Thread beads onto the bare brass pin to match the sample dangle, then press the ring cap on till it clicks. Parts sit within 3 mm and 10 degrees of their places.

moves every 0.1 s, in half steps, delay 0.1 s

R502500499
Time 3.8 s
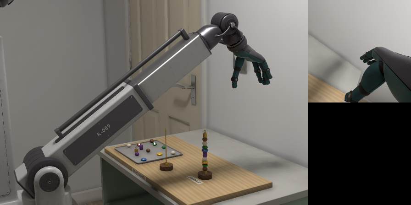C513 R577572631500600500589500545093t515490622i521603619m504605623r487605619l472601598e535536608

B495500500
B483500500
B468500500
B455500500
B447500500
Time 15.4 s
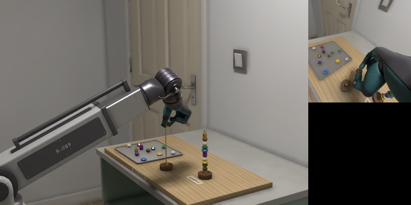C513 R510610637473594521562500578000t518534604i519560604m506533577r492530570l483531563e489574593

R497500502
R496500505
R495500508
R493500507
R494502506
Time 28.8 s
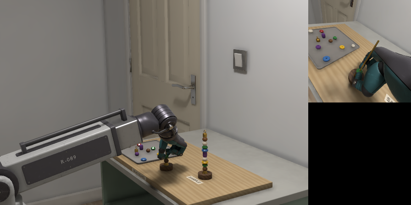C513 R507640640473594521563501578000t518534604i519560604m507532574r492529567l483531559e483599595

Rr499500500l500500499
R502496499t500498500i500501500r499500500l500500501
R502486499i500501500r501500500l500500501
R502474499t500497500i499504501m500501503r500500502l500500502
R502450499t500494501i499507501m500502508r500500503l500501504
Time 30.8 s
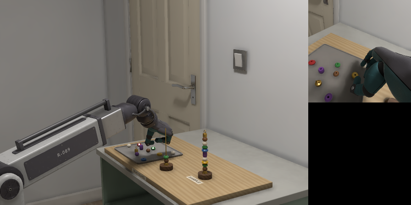C513 R500641674486594531591500542014t517524604i517571605m507536587r491531578l482532570e466600626

R501522502
R502508499
hold
hold
R508512502500504500500t500502500i500498500
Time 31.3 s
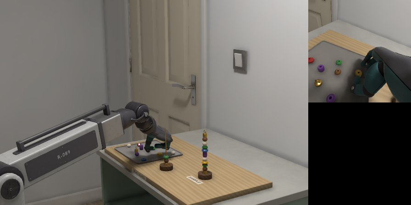C513 R499644674486594531591500540014t517524604i517571605m507536587r491531578l482532570e465602627

R514526503500506500500t501505500i501495500
R511530503
R507524500500502500500i500495500
R504514500t500502500i500495500
Rt500502500i501495499
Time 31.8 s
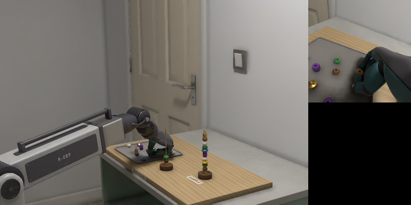C513 R501650675487594532593500538006t518529604i518564605m507536587r491531578l482532570e466607628

Rt500502500i501495499
Rt500503500i501495499
Rt500501500i500499500
Rt500502498i500498498m500500499r500500498l501500500
Rt500503498i500497498m500498496r501499496l501499496
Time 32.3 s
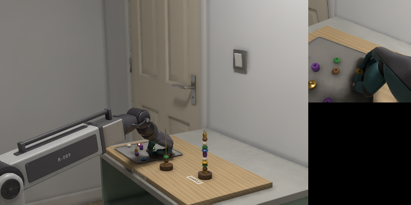C513 R501650675487594532593500538002t518531604i519560604m507536586r491531578l482532570e466607628

Rl502499496
Rt500504498i501495498m500498496r500499496l502499496
Rm500498496r500499496l501499496
Rm500498496r500499496
R502500499m500499496r500499496l501500497
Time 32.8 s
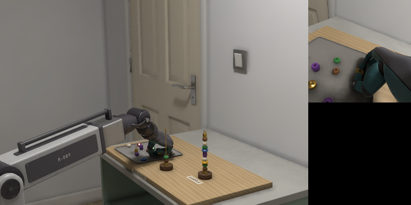C513 R501649675487594532593500538000t518532605i519561605m507533580r492530572l483530563e466607628

R502498499m500499496r500499496
R502496499
R502492499m500500497r500500496l500500498
R502480499
R502464496
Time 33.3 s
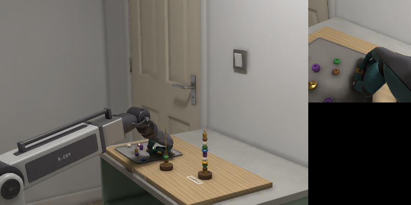C513 R501647675487594532593500538000t518533605i519561605m507532575r492529568l483530559e466605628

R504442491500492500500m500501498r500500497
R506422482500482500500
R508410471500476500500
R511408460500472500500
R514414447501470502500
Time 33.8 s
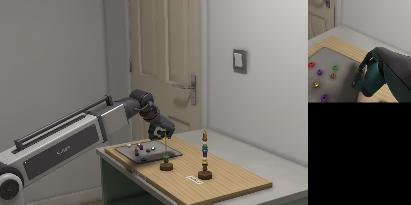C513 R502628669483594529586500551000t518533605i519561605m507533573r492529567l483530559e471589622

R514422435501468502500
R514432425501468502500
R516442419500470500500
R518460416498472501500
R516478417499474503500
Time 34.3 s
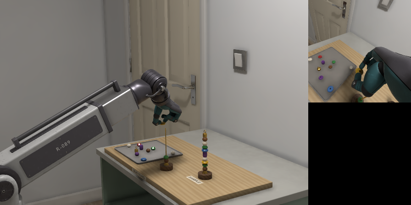C513 R505611650476594524569499572000t518533605i519561605m507533573r492529567l483530559e481575604

R514494435499482503500
R510504459
R506508480498496501500
R504504491500498500500
R502500499
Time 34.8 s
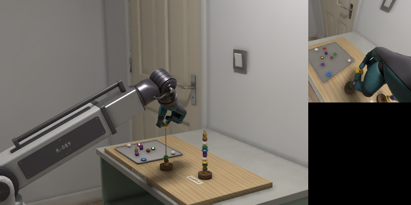C513 R507611640473594521562500578000t518533605i519561605m507533573r492529567l483530559e485575595

hold
hold
hold
R502504499
R502506499
R502508499
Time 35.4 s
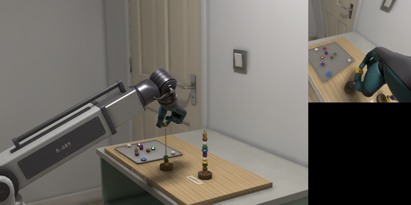C513 R507611640473594521562500578000t518533605i519561605m507533573r492529567l483530559e485575595

R502510499
R502512499
R502514499
R502520499
R502532499t498503497
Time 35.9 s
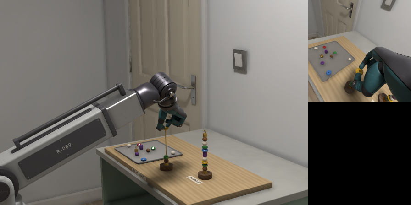C513 R507615640473594522562500578000t518533605i519561605m507533573r492529567l483530559e485578595

R502552499
R502570499
R502580499
R502576499
R502558499
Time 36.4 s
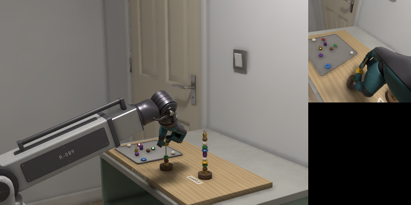C513 R507632640473594522562500578000t517533605i519561605m507533573r492529567l483530559e484593595

R502536499
R502516499
R502506499
hold
hold
R502502499t500501499i501497499r500500499
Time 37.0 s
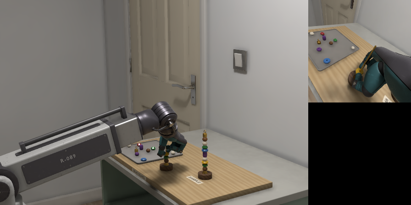C513 R507637640473594522562500578000t517533605i519561605m507533573r492529567l483530559e484597595

Rt501500500i500500499r500499500
Rt500499500i500501500r499500500
R502496499r500500499
R502486499t500498500i500501501r500500499
R502472499t500497500i499503501m500500502r500501501l500500502
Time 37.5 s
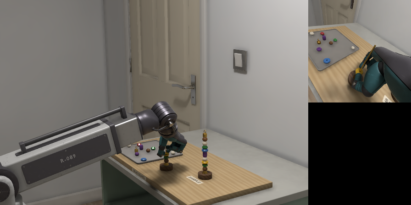C513 R507636640474594522562500578001t517532605i519562605m507533573r492529567l483530559e484596595

R502446499500504500500t500495500i499506500m500501507r499502505l499501504
R503422501500508500500t500495501i499506500m499502510r499501505l500500504
R501404502500518500500t500497500m499502509r499502505l500501509
R501400506501526502500t500499499m500501503r500501503l500501507
R505416530501532502500m500501503r500501503
